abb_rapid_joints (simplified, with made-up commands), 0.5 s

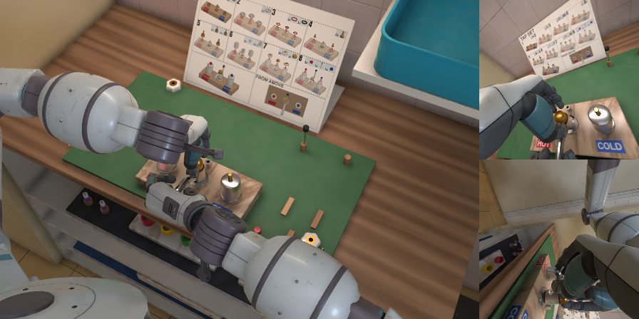R joints 121 22 -91 127 44 -32 -9, 525 285 108, 56 53 -64, -54 82 20, 22, tips 22 37 153, 30 79 155, 6 80 154. L joints 129 70 -84 137 61 -105 103, 601 318 114, 0 -1 -100, -74 -67 1, 36, tips 21 -30 153, 34 -86 154, 9 -86 154. Torso joints 275. Base. Camera 236 -276 1043, 38 46 -80, 76 -65 -1
T_ROB_R: MoveAbsJ [121.4,22.0,-90.6,126.6,44.5,-32.2,-8.8], v10, fine, tool0;
T_ROB_R: g_MoveTo 22.0;
T_ROB_R: Set_thumb [21.5,37.0,153.1];
T_ROB_R: Set_index [29.6,79.2,154.6];
T_ROB_R: Set_middle [6.0,79.6,154.3];
T_ROB_L: MoveAbsJ [128.8,69.9,-84.0,136.7,60.8,-105.4,103.1], v10, fine, tool0;
T_ROB_L: g_MoveTo 36.0;
T_ROB_L: Set_thumb [21.5,-29.7,152.7];
T_ROB_L: Set_index [33.8,-86.3,154.4];
T_ROB_L: Set_middle [8.9,-85.9,154.4];
Set_torso [274.5];
Set_base [0.0,0.0,0.0];

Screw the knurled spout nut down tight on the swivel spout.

T_ROB_R: MoveAbsJ [121.4,21.9,-90.6,126.6,44.4,-32.2,-8.7], v10, fine, tool0;
T_ROB_R: g_MoveTo 21.4;
T_ROB_R: Set_thumb [21.7,37.1,153.1];
T_ROB_R: Set_index [29.6,79.2,154.3];
T_ROB_R: Set_middle [6.0,79.2,154.4];
T_ROB_L: MoveAbsJ [128.5,71.7,-83.6,137.6,59.9,-101.9,98.1], v20, fine, tool0;
T_ROB_L: g_MoveTo 16.9;
T_ROB_L: Set_thumb [21.5,-36.3,152.8];
T_ROB_L: Set_index [33.9,-76.5,154.5];
T_ROB_L: Set_middle [8.9,-76.4,154.3];
Set_base [0.1,0.0,0.0];
